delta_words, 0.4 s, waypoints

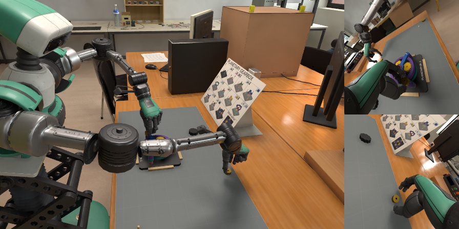R 223 596 685, 0 100 0, 57 0 82, 48, tips 15 16 124, 24 78 126, 6 78 125, -10 40 66, -22 39 60. L -89 551 844, 1 100 -1, -57 1 82, 12, tips 12 -33 123, 24 -64 126, 6 -55 123, -9 -41 57, -21 -41 52. Base. Camera 1377, 1 49 87, 100 -2 0

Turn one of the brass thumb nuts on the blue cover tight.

R up 1 near 1 tipaway 0 close 1t500500500i500500500m500501500r500500500l500500500 L left 3 down 1 near 4 cw 1 close 12t503491497i498511498m500501500r499498498l500499499 B500500500
